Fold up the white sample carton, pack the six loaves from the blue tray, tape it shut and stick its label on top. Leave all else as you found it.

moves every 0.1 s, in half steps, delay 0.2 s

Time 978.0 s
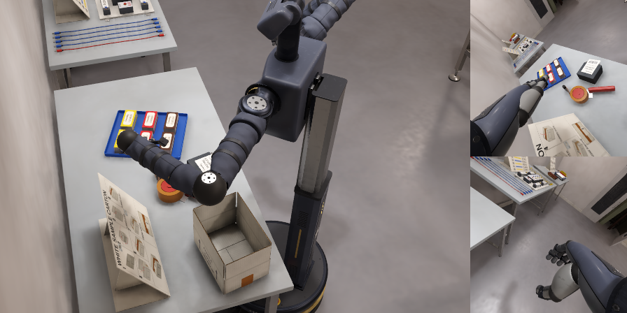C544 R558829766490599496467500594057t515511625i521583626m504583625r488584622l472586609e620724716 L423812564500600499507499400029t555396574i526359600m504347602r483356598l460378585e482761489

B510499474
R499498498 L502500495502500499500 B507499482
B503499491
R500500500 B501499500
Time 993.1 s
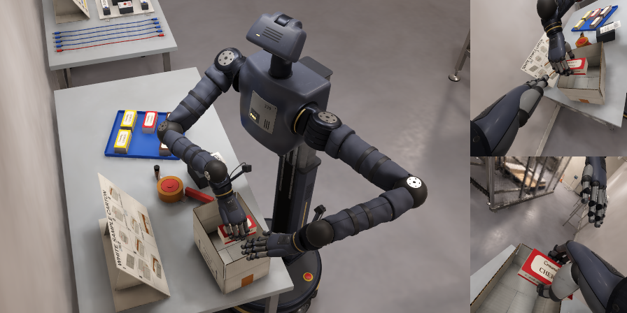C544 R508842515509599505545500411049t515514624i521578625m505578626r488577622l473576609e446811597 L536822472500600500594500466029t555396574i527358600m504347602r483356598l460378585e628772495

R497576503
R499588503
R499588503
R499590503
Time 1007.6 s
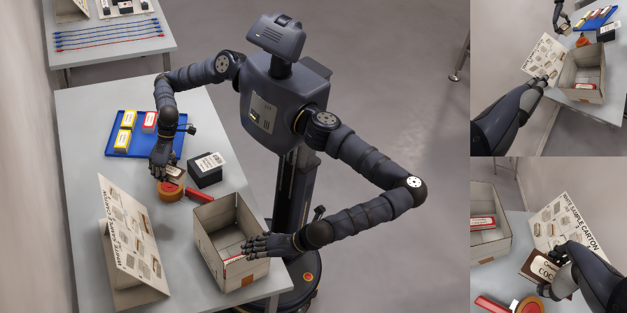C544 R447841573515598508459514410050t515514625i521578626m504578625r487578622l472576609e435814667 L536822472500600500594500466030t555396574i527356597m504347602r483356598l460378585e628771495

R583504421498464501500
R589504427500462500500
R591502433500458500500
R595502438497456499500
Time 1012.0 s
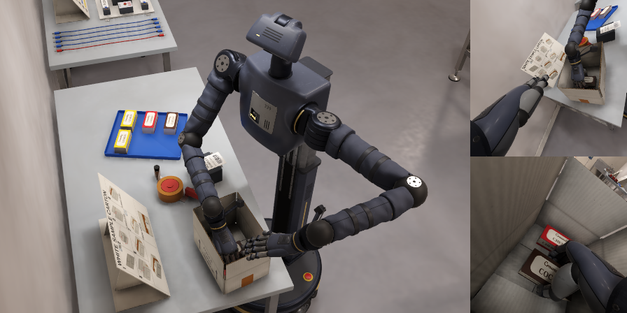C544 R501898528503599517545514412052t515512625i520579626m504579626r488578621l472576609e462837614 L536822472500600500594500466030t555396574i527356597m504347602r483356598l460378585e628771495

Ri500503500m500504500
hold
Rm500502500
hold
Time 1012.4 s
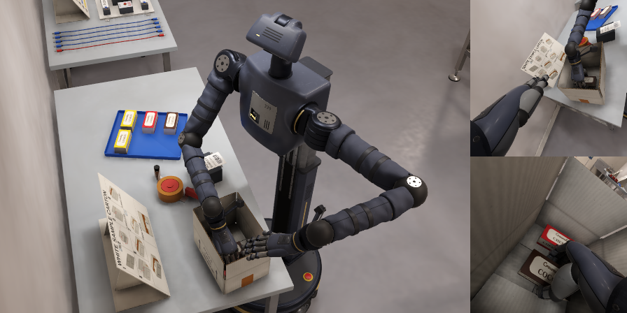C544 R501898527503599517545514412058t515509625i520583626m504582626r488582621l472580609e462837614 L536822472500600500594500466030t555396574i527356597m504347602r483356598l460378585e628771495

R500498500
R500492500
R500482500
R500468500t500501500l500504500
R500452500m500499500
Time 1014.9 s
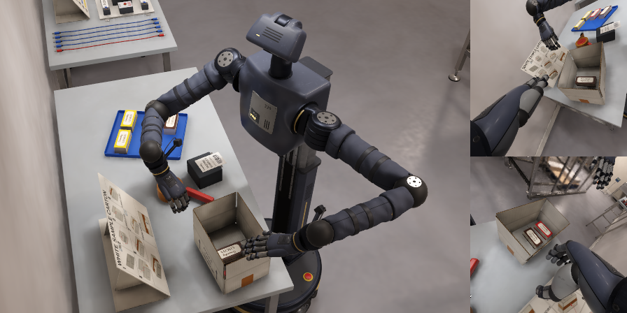C544 R451842548495598520572517433058t515510625i521583626m504583626r488583621l472585609e431812626 L536822472500600500594500466030t555396574i527356597m504347602r483356598l460378585e628771495

R422500581503486501500
R423500585503486501500
R427502588501486502500
R427502590501488502500
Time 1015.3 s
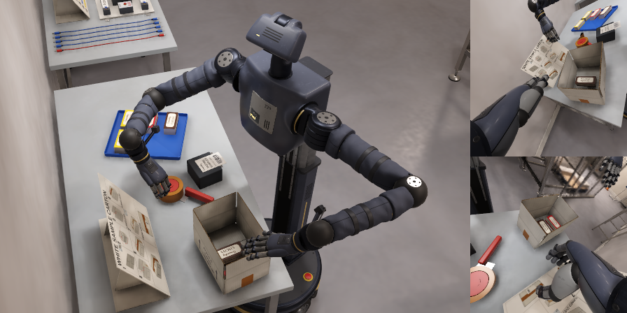C544 R434842564492598520578519441058t515510625i521583626m504583626r488583621l472585609e427808640 L536822472500600500594500466030t555396574i527356597m504347602r483356598l460378585e628771495

R434502592503488501500
R439502595503488501500
R448502600503486501500
R455502604503488501500e507468576
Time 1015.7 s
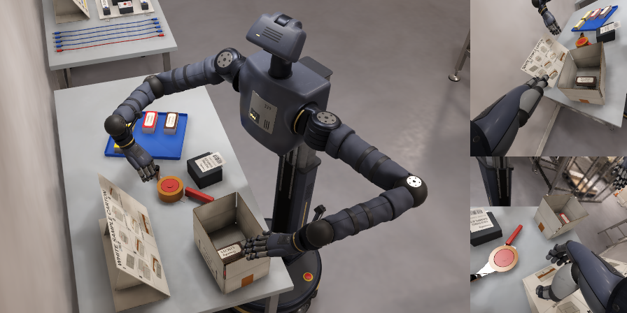C544 R419842584489598519583520448058t515510625i521583626m504583626r488583621l472585609e426804655 L536822472500600500594500466030t555396574i527356597m504347602r483356598l460378585e628771495

R458506607503488501500
R458506607501488502500
R461506608500488500500
R463506608503488501500
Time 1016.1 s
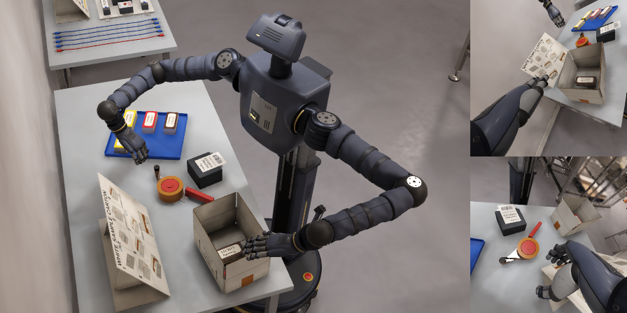C544 R409843606486597519588521457058t515510625i521583626m504583626r488583621l472585609e428798671 L536822472500600500594500466030t555396574i527356597m504347602r483356598l460378585e628771495

R472508609503488501500
R479512611501488502500
R486514613501488502500
R492516613501488502500
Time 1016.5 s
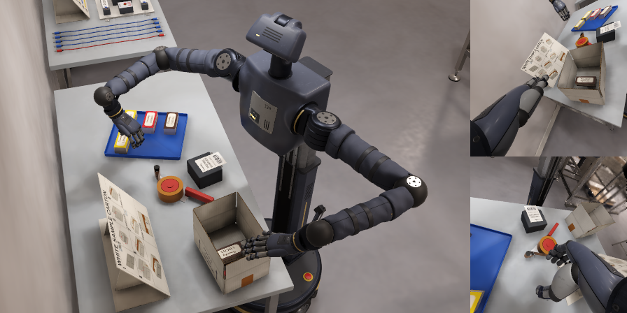C544 R402845629484597518591522465058t515510625i521583626m504583626r488583621l472585609e433791685 L536822472500600500594500466030t555396574i527356597m504347602r483356598l460378585e628771495

R494518614503488501500
R494518614502488499500
R498520611500488500500
R502524611501488502500
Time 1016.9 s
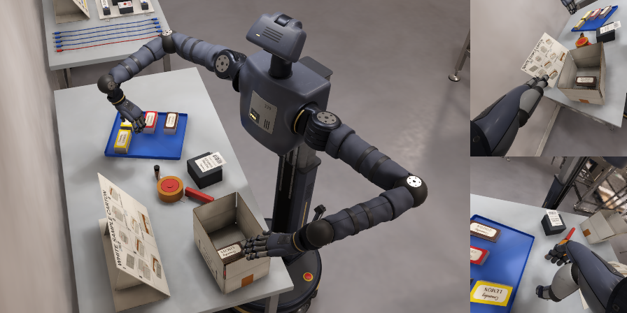C544 R400848654481597517594523473058t515510625i521583626m504583626r488583621l472585609e440781698 L536822472500600500594500466030t555396574i527356597m504347602r483356598l460378585e628771495

R508528609501488502500
R514534609501488502500
R520538607501488502500
R521540605501488502500
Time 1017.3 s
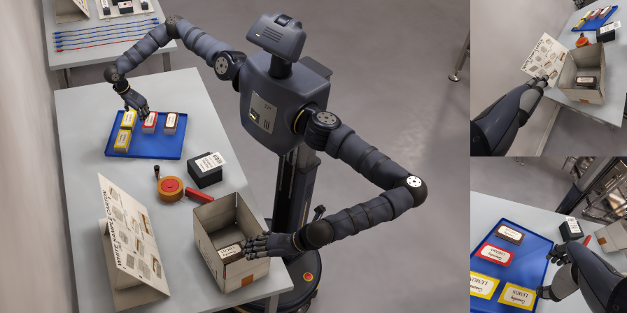C544 R400854677479597515595524482058t515510625i521583626m504583626r488583621l472585609e445768705 L536822472500600500594500466030t555396574i527356597m504347602r483356598l460378585e628771495

R522546600500488500500
R521554594500486500500
R522564583501486502500
R522566571501486502500
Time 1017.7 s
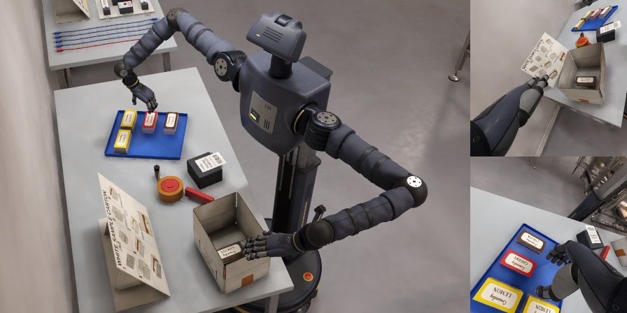C544 R405863699477596513596524490058t515510625i521583626m504583626r488583621l472585609e448761707 L536822472500600500594500466030t555396574i527356597m504347602r483356598l460378585e628771495

R517554551501490502500
R511536532503494501500
R505518513502496499500
R503504503500498500500
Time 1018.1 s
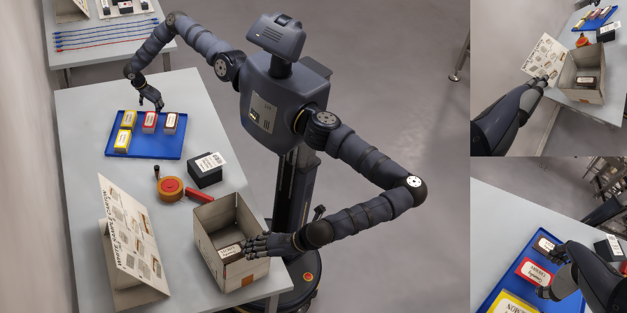C544 R409876713474596511597526499058t515510625i521583626m504583626r488583621l472585609e447764706 L536822472500600500594500466030t555396574i527356597m504347602r483356598l460378585e628771495

hold
hold
R500500500
hold
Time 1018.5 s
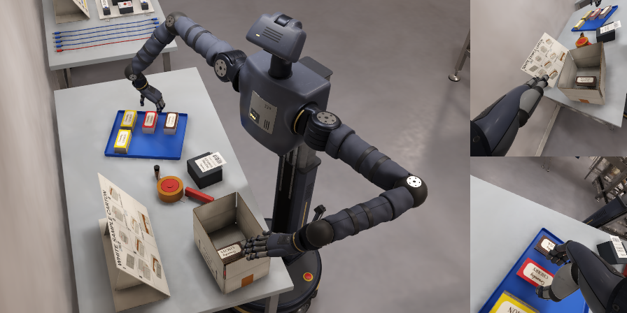C544 R409877714474596511597526500058t515510625i521583626m504583626r488583621l472585609e447765706 L536822472500600500594500466030t555396574i527356597m504347602r483356598l460378585e628771495

R500502500t500496500i500505500m500504500r500505500l501505500
R499510498t500495500m500505500l501503500
R497522499500502500500
R494536500l500501500
R493548498500502500500l500501500
R493554498500502500500l500502500
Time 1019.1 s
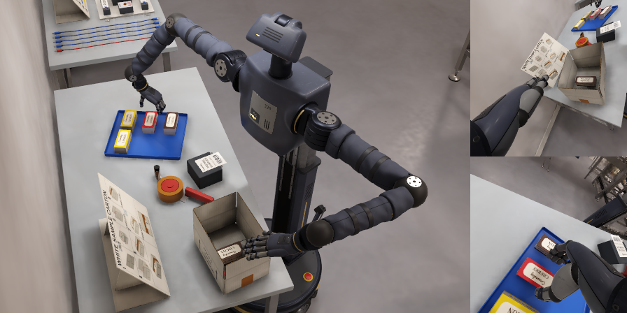C544 R409878713474596511597526500065t515507625i521587626m503587626r488588621l473589609e447767706 L536822472500600500594500466030t555396574i527356597m504347602r483356598l460378585e628771495

R493552498500502500500
R496544499
R500536500
R500532500
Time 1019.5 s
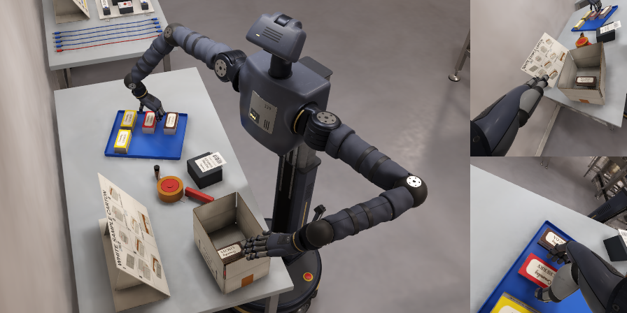C544 R408889713475596511597526498067t515506625i521588626m503588626r488588621l473590609e445778704 L536822472500600500594500466030t555396574i527356597m504347602r483356598l460378585e628771495

R500530500
R500524500
R500516500
R500508500
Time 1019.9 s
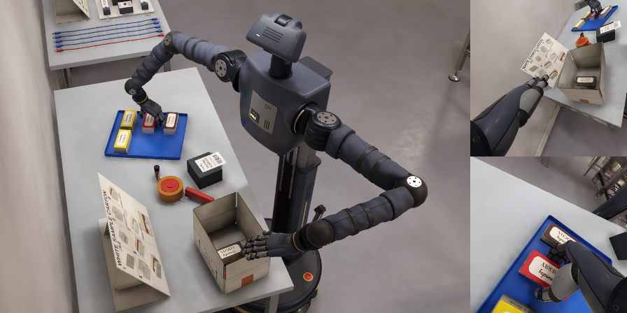C544 R407897713475596511597526498067t515506625i521588626m503588626r488588621l473589609e444785702 L536822472500600500594500466030t555396574i527356597m504347602r483356598l460378585e628771495

Rm501500500
Rm501501500
hold
Rt500503500i500497500m500496500r500496500l499498500
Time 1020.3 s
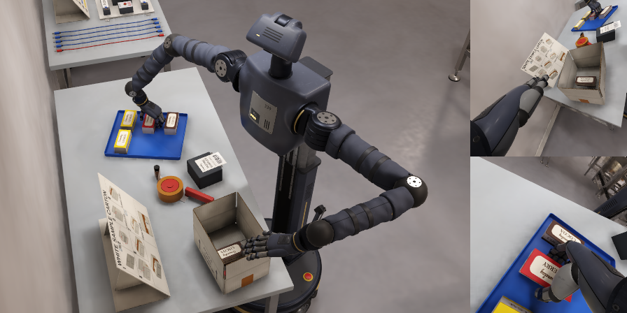C544 R407899713475596511597526498067t515506625i521588626m504587626r488588621l473589609e444787701 L536822472500600500594500466030t555396574i527356597m504347602r483356598l460378585e628771495

Rt500511500i500489500m500488500r500488500l499490500
Rr500488500
Rt500510500i500489500m500488500r500488500
Rt500500499i500500499m500499499r500499500l500497499
Rt500507499i500498499m500499499
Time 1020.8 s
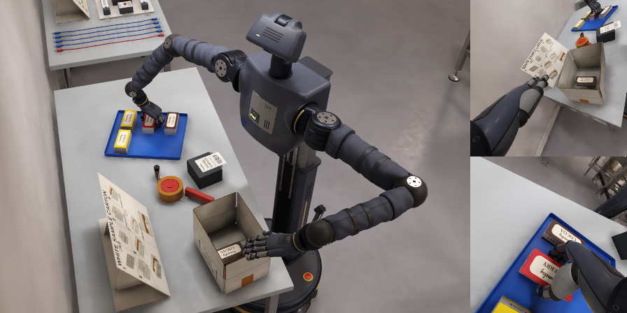C544 R407900713475596511597526498054t515511625i521580626m504580626r488579621l473580610e444787701 L536822472500600500594500466030t555396574i527356597m504347602r483356598l460378585e628771495

Rt500514498i500497499r500499500
Rt500515499i500494500m500497499r500499500
Rt500516499i500492500m500494499l500499500
Ri500491499m500493499l500497500
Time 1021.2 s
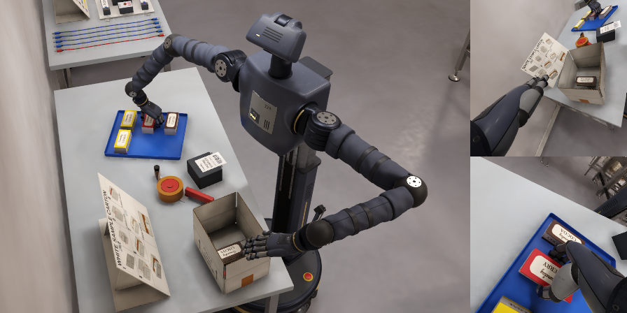C544 R407900713475596511597526498053t515511624i521579625m504579625r488578622l473577609e444787701 L536822472500600500594500466030t555396574i527356597m504347602r483356598l460378585e628771495

Rr500498499
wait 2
R500492500
R500482500
R500464500
